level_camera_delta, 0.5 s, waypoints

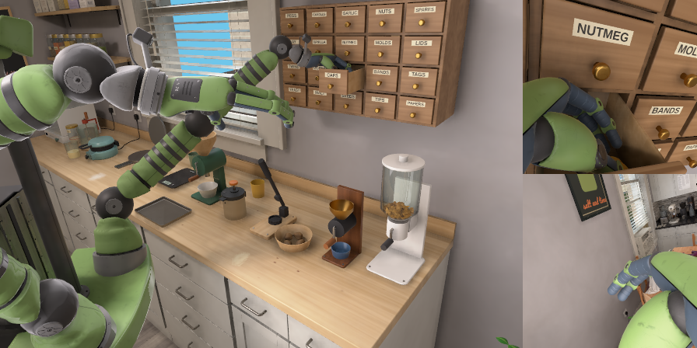R -30 176 597, 52 62 59, 83 -20 -53, 118, tips 15 -28 141, 23 110 144, 6 110 144. L 268 270 1295, 59 68 -43, -69 15 -71, 36, tips 15 -17 147, 24 -68 144, 6 -68 144. Camera 888, -3 41 91, 100 7 0

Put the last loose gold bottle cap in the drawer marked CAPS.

R499500500500500500500 L456426529513453489508t499511498i500500500m500500500
